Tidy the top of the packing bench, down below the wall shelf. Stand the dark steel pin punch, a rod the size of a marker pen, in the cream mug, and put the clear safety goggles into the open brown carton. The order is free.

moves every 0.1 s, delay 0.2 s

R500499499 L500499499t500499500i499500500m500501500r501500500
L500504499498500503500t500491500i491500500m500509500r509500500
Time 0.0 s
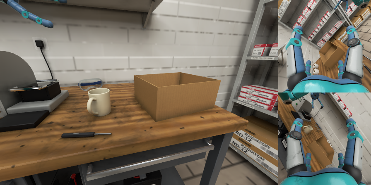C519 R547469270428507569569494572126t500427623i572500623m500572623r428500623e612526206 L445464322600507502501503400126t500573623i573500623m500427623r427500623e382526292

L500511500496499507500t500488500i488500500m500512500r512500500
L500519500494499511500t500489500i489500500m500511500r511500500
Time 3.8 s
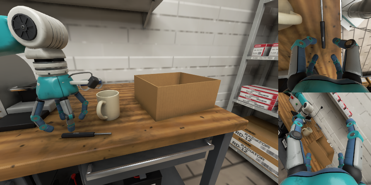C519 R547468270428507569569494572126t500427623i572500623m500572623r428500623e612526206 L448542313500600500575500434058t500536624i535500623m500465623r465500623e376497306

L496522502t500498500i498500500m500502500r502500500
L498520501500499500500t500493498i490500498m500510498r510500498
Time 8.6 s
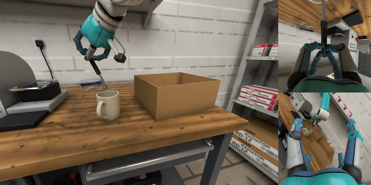C519 R547469270428507569569494572126t500427623i572500623m500572623r428500623e612526206 L458498342434554552494566425014t500513622i515500622m500485621r487500621e431437324

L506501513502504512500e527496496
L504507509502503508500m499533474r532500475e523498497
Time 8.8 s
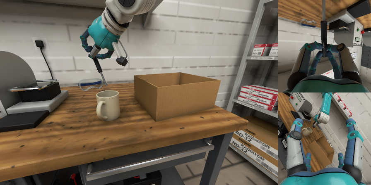C519 R547469270428507569569494572126t500427623i572500623m500572623r428500623e612526205 L459497346429545555484566426014t500513622i515500622m500485621r487500621e437435324

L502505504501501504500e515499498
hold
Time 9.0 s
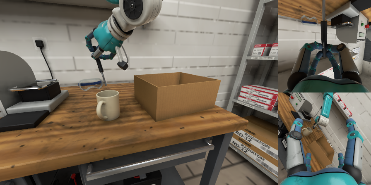C519 R547469270428507569569494572126t500427623i572500623m500572623r428500623e612526205 L460499348428539557478565428014t500513622i515500622m500485621r487500621e442435323

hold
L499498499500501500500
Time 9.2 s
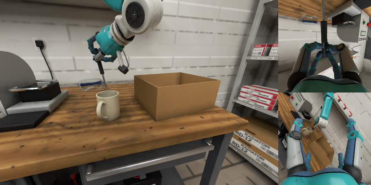C519 R547469270428507569569494572126t500427623i572500623m500572623r428500623e612526205 L461499349427538557478565428014t500513622i515500622m500485621r487500621e443435323

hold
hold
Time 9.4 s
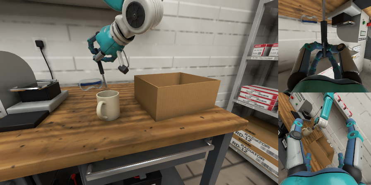C519 R547469270428507569569494572126t500427623i572500623m500572623r428500623e612526205 L461499349428538557477565428014t500513622i515500622m500485621r487500621e443434323

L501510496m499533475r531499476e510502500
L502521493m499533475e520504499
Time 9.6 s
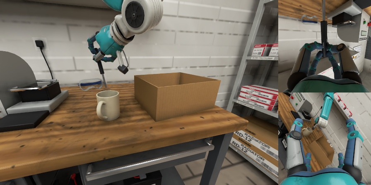C519 R547469270428507569569494572126t500427623i572500623m500572623r428500623e612526205 L460499349428538558477565428014t500513622i515500622m500485621r487500621e443434323

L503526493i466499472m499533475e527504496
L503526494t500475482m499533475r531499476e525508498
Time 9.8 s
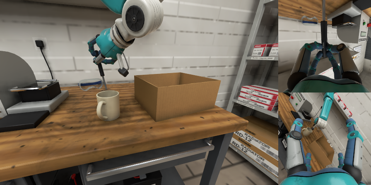C519 R547469270428507569569494572126t500427623i572500623m500572623r428500623e612526205 L461504347428538558477565428014t500513622i515500622m500485621r487500621e447435323

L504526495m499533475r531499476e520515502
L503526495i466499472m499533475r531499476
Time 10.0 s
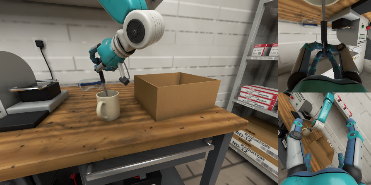C519 R547469270428507569569494572126t500427623i572500623m500572623r428500623e612526205 L462510346427538558477565428014t500512622i515500622m500485621r487500621e453437322

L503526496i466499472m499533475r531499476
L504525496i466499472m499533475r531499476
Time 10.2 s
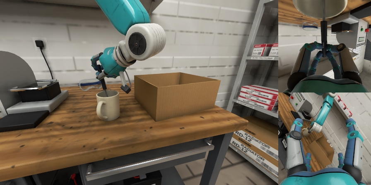C519 R547469270428507569569494572126t500427623i572500623m500572623r428500623e612526206 L463516346427538557477565428014t500512622i515500622m500485621r487500621e456440323

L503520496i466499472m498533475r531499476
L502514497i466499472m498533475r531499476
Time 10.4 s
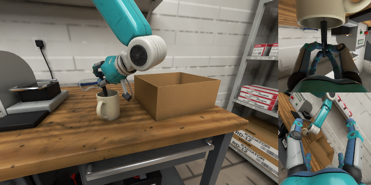C519 R547469270428507569569494572126t500427623i572500623m500572623r428500623e612526206 L464522345427538557477565428014t500512622i515500622m500485621r487500621e459445324

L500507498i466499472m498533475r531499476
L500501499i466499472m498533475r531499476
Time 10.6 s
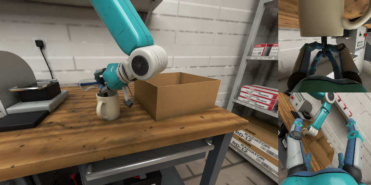C519 R547469270428507569569494572126t500427623i572500623m500572623r428500623e612526206 L464525344427538557477565428014t500512622i515500622m500485621r487500621e461448325

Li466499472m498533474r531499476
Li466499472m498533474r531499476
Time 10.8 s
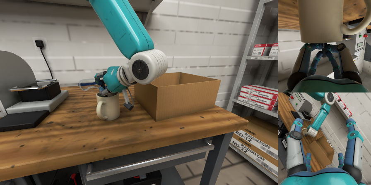C519 R547469270428507569569494572126t500427623i572500623m500572623r428500623e612526206 L464526344427538557477565428014t500512622i515500622m500485621r487500621e461449325

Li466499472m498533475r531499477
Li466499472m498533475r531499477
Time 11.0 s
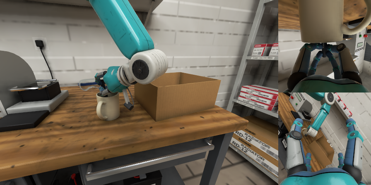C519 R547469270428507569569494572126t500427623i572500623m500572623r428500623e612526206 L464526344427538557477565428014t500512622i515500622m500485621r487500621e461449325

Lt500486492i480499488m499519489r517499490
Lt500499500i499500500m500501500r501500500
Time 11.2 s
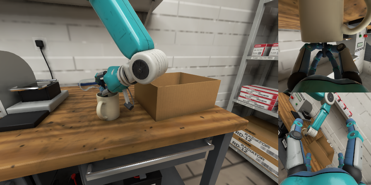C519 R547469270428507569569494572126t500427623i572500623m500572623r428500623e612526206 L464526344427538557477565428014t500512622i515500622m500485621r487500621e461449325

L500496499t500501500i501500500m500499500r499500500
L500495498t500502500i502500500m500498500r498500500
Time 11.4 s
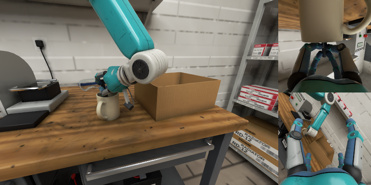C519 R547469270428507569569494572126t500427623i572500623m500572623r428500623e612526206 L464526344427538557477565428016t500513622i516500622m500484622r486500622e461449325

L500495498t500503499i503500499m500497499r497500499
Lt500508500i506500500m500493500r493500500
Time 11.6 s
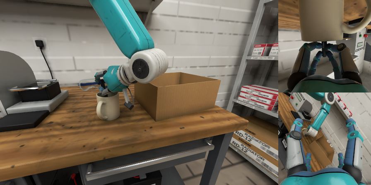C519 R547469270428507569569494572126t500427623i572500623m500572623r428500623e612526205 L464525344428538557477565428019t500515623i518500623m500483622r485500622e461448325

Lt500509500i507500500m500491500r491500500
Lm500493501r492500501
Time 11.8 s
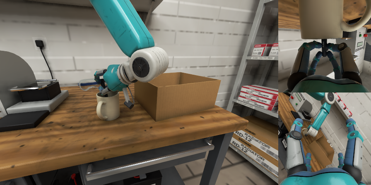C519 R547469270428507569569494572126t500427623i572500623m500572623r428500623e612526206 L464524344428538557477565428024t500518622i520500622m500481622r482500622e461448325

Li503500500m500498501r496500501
Li501500501m500500501
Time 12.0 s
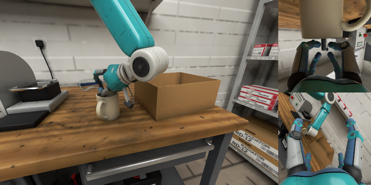C519 R547469270428507569569494572126t500427623i572500623m500572623r428500623e612526206 L464524344428538557477565428035t500524623i524500622m500475622r477500622e461448325

L503492497t500509501i509500501m500492501r490500501
L509481492500500499500t500517500i517500500m500483500r482500500
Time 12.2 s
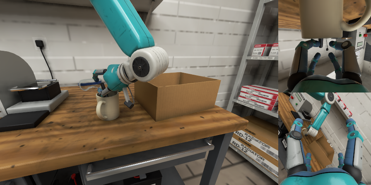C519 R547469270428507569569494572126t500427623i572500623m500572623r428500623e612526206 L464524344428538557477565428037t500525623i525500623m500475623r475500623e461448325

L512469491502499497500t500524500i525500500m500475500r475500500
L510459495504498494500t500527500i528500500m500472500r472500500e492470489
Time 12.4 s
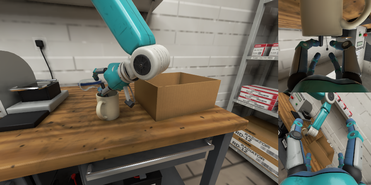C519 R547469270428507569569494572126t500427623i572500623m500572623r428500623e612526205 L466521343428539557477565428050t500532623i531500623m500469623r469500623e461445323

L501459507505497490500t500529500i529500500m500470500r471500500
L488468521507497487500t500522500i523500500m500477500r477500500
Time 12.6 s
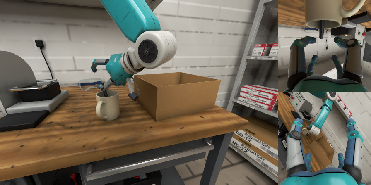C519 R547469270428507569569494572126t500427623i572500623m500572623r428500623e612526205 L469513342429540558481568429081t500548623i547500624m500453624r453500624e459439321

L479479532508496485500t500512499i514500499m500486499r486500499
L475485537508496484500t500505499
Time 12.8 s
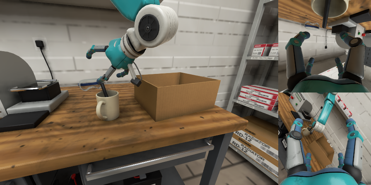C519 R547469270428507569569494572126t500427623i572500623m500572623r428500623e612526206 L467506346431544558489573432116t500565624i563500624m500436624r437500624e452434321

L474489538508496483500
L473493537508495483500t500501500e456498500
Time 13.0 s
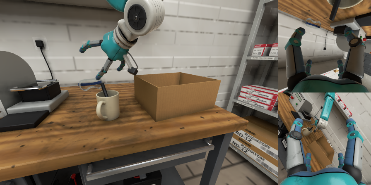C519 R547469270428507569569494572126t500427623i572500623m500572623r428500623e612526205 L462503354435548559501577437124t500569623i569500623m500431623r431500623e441431321

L473496537507494484500e459503500
L474497538507495484500e456513502
